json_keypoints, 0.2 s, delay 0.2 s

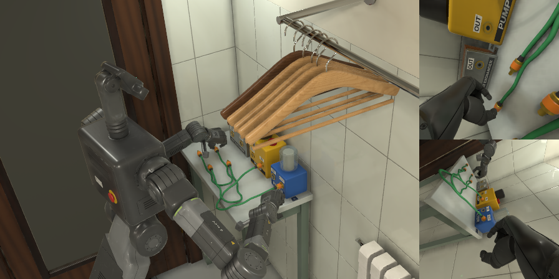R 419 -239 910, 60 0 -80, 44 84 32, 19, tips 15 23 124, 15 71 125, 6 44 74, -10 40 66, -21 39 60. L 552 314 843, 21 53 -82, -93 37 1, 11, tips 15 -29 125, 15 -66 125, 6 -44 75, -10 -40 66, -22 -39 60. Base. Camera -485 -1259 2163, 44 70 -56, 80 -59 -10
{"right": {"points": [347.5, -238.5, 1005.9, 410.8, -255.5, 903.5, 428.0, -222.4, 916.2], "thumb": [15.2, 22.9, 124.2], "index": [15.0, 71.0, 125.4], "middle": [6.4, 43.7, 74.1], "ring": [-9.6, 40.3, 65.7], "little": [-21.0, 38.8, 59.9]}, "left": {"points": [527.3, 250.1, 941.3, 538.2, 319.6, 842.9, 566.5, 308.2, 842.7], "thumb": [14.9, -29.2, 124.5], "index": [15.4, -66.0, 125.4], "middle": [6.3, -43.6, 74.7], "ring": [-10.0, -40.0, 66.1], "little": [-21.5, -39.2, 59.9]}, "base": [0.0, 0.0, 0.000]}

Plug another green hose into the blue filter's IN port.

{"right": {"thumb": [15.2, 23.0, 124.2], "index": [15.0, 71.4, 125.1], "middle": [6.4, 44.0, 73.7], "ring": [-9.7, 40.1, 65.3], "little": [-20.7, 38.7, 59.9]}, "left": {"points": [526.7, 249.4, 913.5, 542.8, 316.9, 815.1, 561.4, 309.3, 815.0], "thumb": [15.0, -36.7, 124.5], "index": [15.4, -58.0, 125.5], "middle": [6.3, -43.6, 74.8], "ring": [-10.1, -39.9, 65.4], "little": [-21.3, -39.2, 60.0]}, "base": [-0.1, 0.0, 0.000]}
